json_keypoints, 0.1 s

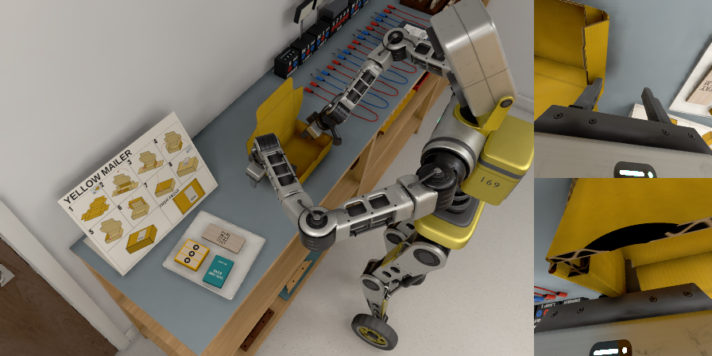R 525 -53 21, 56 -3 -83, 6 100 0, 10. L 517 256 117, 21 -16 -96, 8 99 -15, 70. Base. Camera 70 925 1184, 32 -50 -80, -85 -53 0
{"right": {"points": [458.0, -48.6, 120.9, 523.9, -67.3, 21.3, 525.7, -37.8, 21.3]}, "left": {"points": [491.6, 275.9, 232.2, 520.2, 300.3, 109.8, 513.0, 212.0, 123.3]}, "base": [0.0, 0.0, 0.000]}

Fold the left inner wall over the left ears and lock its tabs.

{"right": {"points": [458.0, -48.7, 102.4, 526.0, -66.2, 4.1, 527.7, -38.6, 4.2]}, "left": {"points": [487.4, 248.6, 230.2, 524.6, 275.2, 110.5, 517.2, 186.6, 122.1]}, "base": [0.1, 0.0, 0.000]}
